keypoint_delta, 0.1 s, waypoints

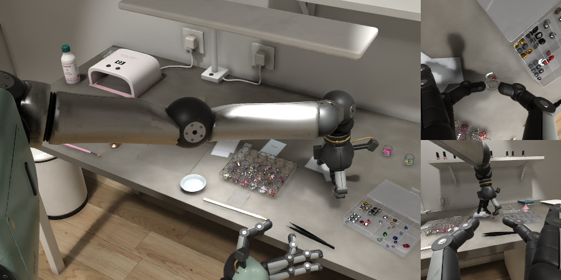R 106 769 688, 64 -18 74, 76 1 -65, 40, tips 0 -30 145, 23 99 133, 0 28 146, -23 99 133. L 274 837 891, 10 99 -4, 0 -4 -100, 19, tips 0 21 129, 23 -100 132, 0 -16 131, -23 -100 132. Camera 860, -3 60 80, 100 4 0

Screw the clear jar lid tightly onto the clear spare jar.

R500500500497500503504500498t500499500i500503497m500500500r500503497 L500501500500499505500499496t500499499i500498498m500501499r500499498
